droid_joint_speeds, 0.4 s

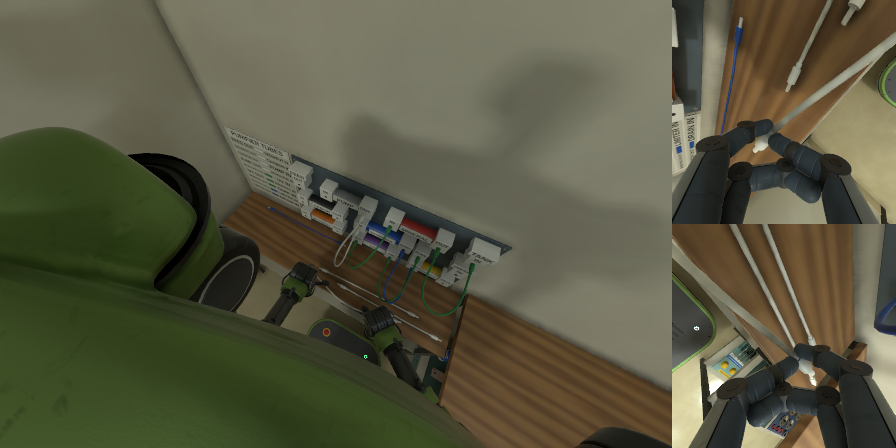R joints -52 -20 94 3 -82 79, 276 -97 832, 48 -35 -80, 75 -31 58, 0, tips 0 6 138, 12 19 147, -12 -19 99. L joints 3 -32 105 -1 -78 24, 286 274 850, 50 31 -81, -74 -34 -58, 0, tips 0 -7 137, 12 -20 147, -12 19 98. Torso joints 806. Base. Camera 89 33 1795, 43 24 -87, 49 -87 0

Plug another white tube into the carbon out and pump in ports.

[0.01, -0.27, 0.35, -0.08, -0.11, -0.68, 1.00, 0.000, 0.000, 0.000, 0.000, 0.000, 0.000, 0.000, 0.000, 0.000, 0.03, -0.28, 0.48, 0.26, -0.12, -0.63, 1.00, 0.000, 0.000, 0.000, 0.000, 0.000, 0.000, 0.000, 0.000, 0.000, 0.000, 0.000, 0.000, 0.000]
